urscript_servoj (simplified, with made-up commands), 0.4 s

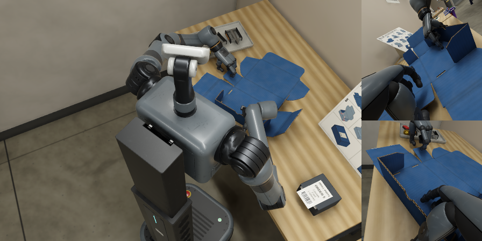R joints 6 23 -41 112 27 -74 28, 420 -23 828, -36 15 -92, 86 44 -26, 75, tips 17 -17 118, 29 104 124, 6 44 75, -13 40 67. L joints 58 41 -100 34 -10 67 59, 604 211 831, -1 -21 -98, -1 98 -21, 29, tips 17 -15 108, 27 -78 109, 6 -44 75, -13 -40 67. Torso joints 727. Base. Camera -396 -409 2219, 39 38 -84, 65 -76 -5
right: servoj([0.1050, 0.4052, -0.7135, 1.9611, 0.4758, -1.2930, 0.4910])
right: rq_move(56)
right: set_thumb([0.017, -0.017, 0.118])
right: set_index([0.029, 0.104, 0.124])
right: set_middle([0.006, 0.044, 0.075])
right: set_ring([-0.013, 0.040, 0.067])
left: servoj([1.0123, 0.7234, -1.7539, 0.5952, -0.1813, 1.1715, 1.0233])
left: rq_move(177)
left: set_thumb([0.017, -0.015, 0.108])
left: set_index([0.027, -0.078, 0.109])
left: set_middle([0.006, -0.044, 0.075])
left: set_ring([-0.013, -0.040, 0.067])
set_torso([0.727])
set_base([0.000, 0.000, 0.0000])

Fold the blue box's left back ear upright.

right: servoj([0.1289, 0.3941, -0.7273, 1.9082, 0.4977, -1.3417, 0.4976])
right: rq_move(97)
right: set_thumb([0.016, -0.017, 0.118])
right: set_index([0.028, 0.090, 0.127])
left: servoj([0.9844, 0.6059, -1.7680, 0.4528, -0.1548, 1.1902, 1.0162])
left: rq_move(175)
left: set_thumb([0.017, -0.015, 0.107])
left: set_index([0.027, -0.078, 0.108])
set_torso([0.726])
set_base([0.000, 0.000, 0.0003])
